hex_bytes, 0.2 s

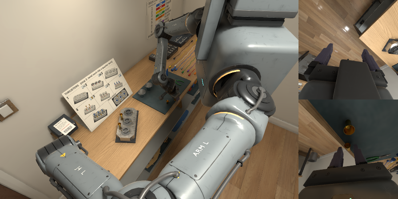R 196 915 846, 34 89 29, -64 -1 77, 34. L -220 682 171, 0 100 0, 7 0 100, 94. Base. Camera 951, 0 74 67, 100 0 0

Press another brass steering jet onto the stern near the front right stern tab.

8227FC855800800800B95800800800800800800000800800800
